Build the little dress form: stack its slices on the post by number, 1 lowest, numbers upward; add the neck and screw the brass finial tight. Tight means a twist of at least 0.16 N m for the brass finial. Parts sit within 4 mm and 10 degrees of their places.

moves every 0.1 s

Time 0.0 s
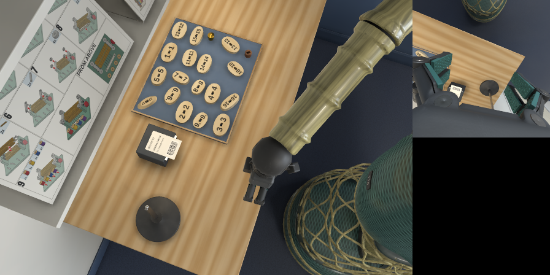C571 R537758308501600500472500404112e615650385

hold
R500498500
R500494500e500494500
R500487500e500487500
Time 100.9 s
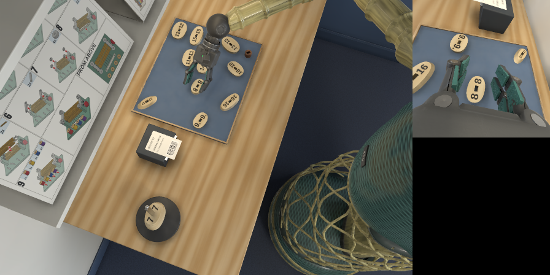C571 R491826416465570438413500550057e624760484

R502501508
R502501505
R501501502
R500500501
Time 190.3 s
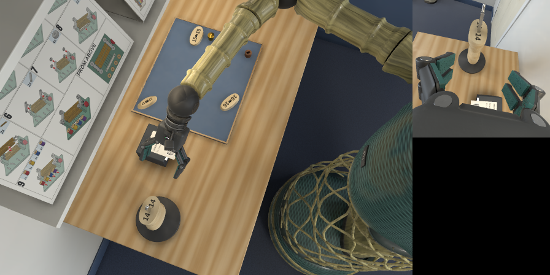C571 R468781326468576443413499549104e562736453

R507517552506514496500
R507517552506514496500
R507517553506514495500
R507516552505514495500e523497520
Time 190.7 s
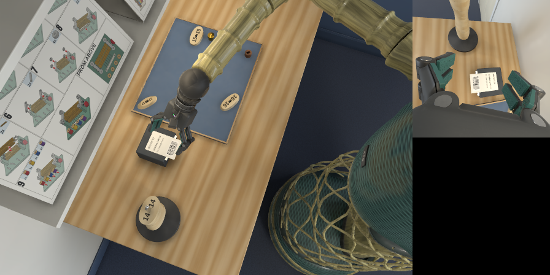C571 R471788349462582457425500566104e573732463

R507517552505514494500e522499518
R508517552505514494500e522499517
R508516552505514494500e521496516
R508517552505514494500e521498515
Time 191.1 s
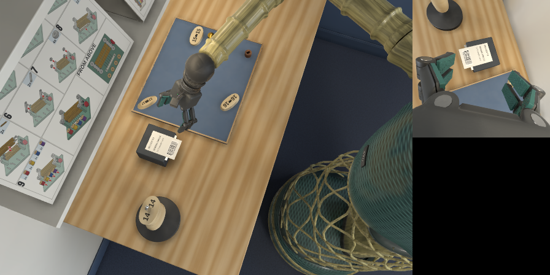C571 R474795372462588471441500580104e583732471

R507517551504514494500
R507516552504514494500
R507516551504514494500
R508516552503514493500e519501511
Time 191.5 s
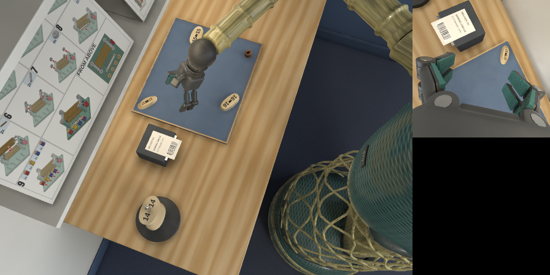C571 R478803394465592484459500591104e591731477

R508517552503514493500e517504509
R508517551503514493500
R507516552502514493500
R508516551502514493500
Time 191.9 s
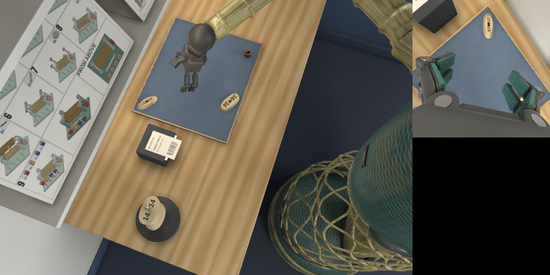C571 R481810417472596493478501598104e599731481

R508517552502514493500e513503506
R508516551501514493500
R508517551500514493500
R508516552501514493500
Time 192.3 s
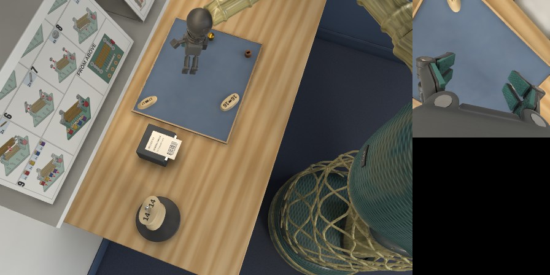C571 R485817440482598499500501600104e604732483

R508516551500514493500e505503502
R508516550500514493500e504507501
R508516550500514493500
R508515547499513494500
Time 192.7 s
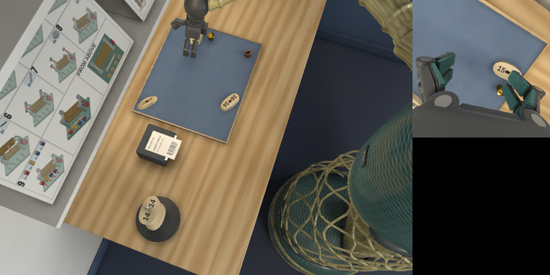C571 R488825462492600501520500598104e606734484

R507512540499511495500
R505509530500509496500
R503506520500506497500
R502504512500504498500
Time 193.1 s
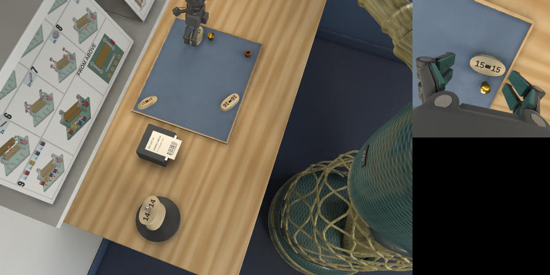C571 R490829476499600500534501594104e606735484

R501502508
R500500505500501500500
R500500503500501500500
hold
